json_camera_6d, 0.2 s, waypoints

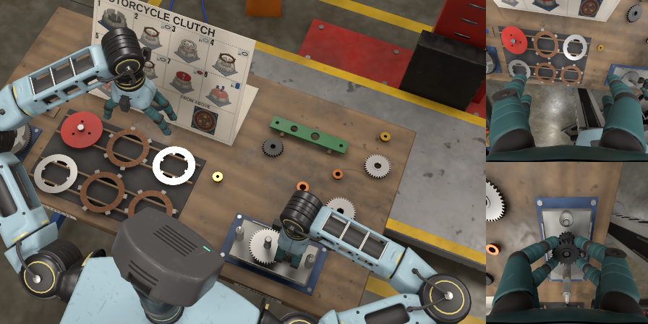R 112 196 1443, -1 44 90, -38 83 -41, 20, tips 19 -19 130, 19 18 130, -19 20 131, -19 -22 131. L -217 -99 1338, -1 44 90, 96 26 -12, 112, tips 19 66 131, 19 -66 131, -19 -66 131, -19 66 131. Base. Camera 1466, 1 -44 -90
{"right": {"position": [0.112, 0.196, 1.443], "rotation": [0.926, 0.342, -0.160, -0.378, 0.829, -0.413], "gripper": 0.020, "thumb": [0.019, -0.019, 0.130], "index": [0.019, 0.018, 0.130], "middle": [-0.019, 0.020, 0.131], "ring": [-0.019, -0.022, 0.131]}, "left": {"position": [-0.217, -0.099, 1.338], "rotation": [0.287, -0.858, 0.425, 0.958, 0.261, -0.118], "gripper": 0.112, "thumb": [0.019, 0.066, 0.131], "index": [0.019, -0.066, 0.131], "middle": [-0.019, -0.066, 0.131], "ring": [-0.019, 0.066, 0.131]}, "base": [0.000, 0.000, 0.000]}

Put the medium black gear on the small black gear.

{"right": {"position": [0.112, 0.205, 1.461], "rotation": [0.926, 0.343, -0.159, -0.378, 0.829, -0.412], "gripper": 0.005, "thumb": [0.018, -0.007, 0.126], "index": [0.020, -0.002, 0.122], "middle": [-0.018, -0.004, 0.121], "ring": [-0.018, 0.003, 0.121]}, "left": {"position": [-0.217, -0.098, 1.338], "rotation": [0.287, -0.859, 0.425, 0.958, 0.261, -0.118], "gripper": 0.112, "thumb": [0.019, 0.066, 0.131], "index": [0.019, -0.066, 0.131], "middle": [-0.019, -0.066, 0.131], "ring": [-0.019, 0.066, 0.131]}, "base": [0.000, 0.000, 0.000]}
